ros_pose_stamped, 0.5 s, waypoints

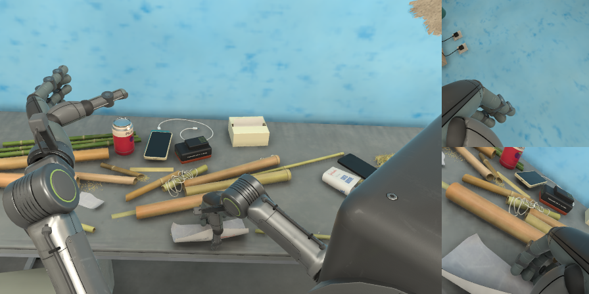R 612 -235 819, 3 8 -100, 87 -49 -1, 72, tips 18 12 148, 25 99 149, 5 103 149, -15 100 145, -33 102 130. L 702 4 1292, 24 -96 15, -97 -24 0, 114, tips 18 13 147, 25 -124 148, 5 -124 149, -15 -125 145, -33 -123 122. Camera 75 338 1641, 55 -61 -57, -71 -70 5
right_pose: {position: {x: 0.6123, y: -0.2350, z: 0.8189}, orientation: {x: -0.863, y: -0.504, z: -0.033, w: 0.025}}
right_gripper: {position: 0.0716}
right_thumb: {thumb_x: 0.0180, thumb_y: 0.0116, thumb_z: 0.1477}
right_index: {index_x: 0.0252, index_y: 0.0991, index_z: 0.1489}
right_middle: {middle_x: 0.0049, middle_y: 0.1029, middle_z: 0.1488}
right_ring: {ring_x: -0.0151, ring_y: 0.0999, ring_z: 0.1448}
right_little: {little_x: -0.0329, little_y: 0.1020, little_z: 0.1300}
left_pose: {position: {x: 0.7022, y: 0.0036, z: 1.2915}, orientation: {x: 0.514, y: -0.402, z: 0.598, w: 0.466}}
left_gripper: {position: 0.1142}
left_thumb: {thumb_x: 0.0179, thumb_y: 0.0126, thumb_z: 0.1470}
left_index: {index_x: 0.0251, index_y: -0.1241, index_z: 0.1484}
left_middle: {middle_x: 0.0047, middle_y: -0.1245, middle_z: 0.1491}
left_ring: {ring_x: -0.0149, ring_y: -0.1253, ring_z: 0.1447}
left_little: {little_x: -0.0334, little_y: -0.1230, little_z: 0.1224}

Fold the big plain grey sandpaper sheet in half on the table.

right_pose: {position: {x: 0.6113, y: -0.2360, z: 0.8125}, orientation: {x: -0.863, y: -0.504, z: -0.027, w: 0.036}}
right_gripper: {position: 0.0650}
right_thumb: {thumb_x: 0.0181, thumb_y: 0.0146, thumb_z: 0.1479}
right_index: {index_x: 0.0252, index_y: 0.0960, index_z: 0.1491}
right_middle: {middle_x: 0.0050, middle_y: 0.0982, middle_z: 0.1493}
right_ring: {ring_x: -0.0151, ring_y: 0.0967, ring_z: 0.1448}
right_little: {little_x: -0.0328, little_y: 0.0991, little_z: 0.1301}
left_pose: {position: {x: 0.7029, y: 0.0030, z: 1.2911}, orientation: {x: 0.514, y: -0.402, z: 0.598, w: 0.466}}
